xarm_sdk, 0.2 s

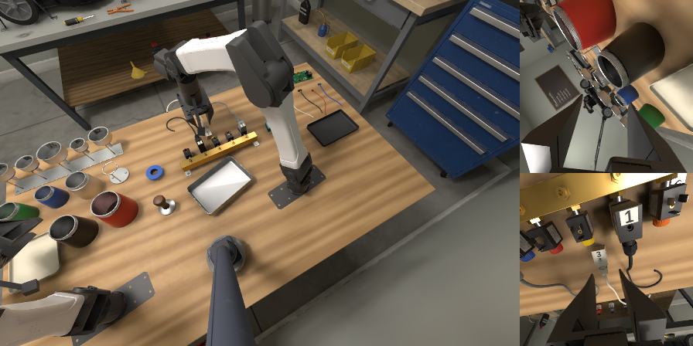R 418 -151 878, 23 -4 -97, 16 99 0, 41. L 302 356 931, 72 -53 -45, 13 74 -66, 75. Camera -107 -36 1446, 39 -26 -88, -56 -83 0
right.set_servo_cartesian([418.0, -151.5, 878.4, 180.0, 13.6, 170.9])
right.set_gripper_position(466)
left.set_servo_cartesian([302.2, 355.7, 931.3, -124.2, 36.6, -148.4])
left.set_gripper_position(850)

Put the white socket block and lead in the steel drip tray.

right.set_servo_cartesian([409.3, -150.4, 877.2, 180.3, 12.2, 170.7])
left.set_servo_cartesian([302.3, 355.6, 931.3, -124.2, 36.6, -148.4])
